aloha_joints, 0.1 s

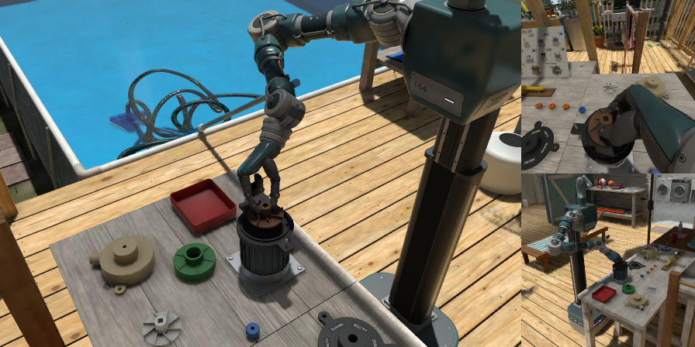R joints 51 64 -77 128 21 -44 111, 482 -75 191, 14 64 -76, 98 -21 0, 8, tips 15 31 124, 15 65 125, 6 44 67, -10 40 60, -21 39 54. Torso joints 781. Base. Camera 907 528 856, -44 -65 -62, -82 57 0
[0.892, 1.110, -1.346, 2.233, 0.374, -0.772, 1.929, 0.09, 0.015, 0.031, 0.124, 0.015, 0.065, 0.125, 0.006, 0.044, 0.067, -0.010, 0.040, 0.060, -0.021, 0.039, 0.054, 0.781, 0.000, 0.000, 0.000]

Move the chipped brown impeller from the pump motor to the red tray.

[0.938, 1.182, -1.305, 2.283, 0.461, -0.811, 1.929, 0.00, 0.017, 0.048, 0.118, 0.018, 0.046, 0.119, 0.006, 0.044, 0.065, -0.010, 0.041, 0.058, -0.021, 0.040, 0.052, 0.781, 0.000, 0.000, 0.000]
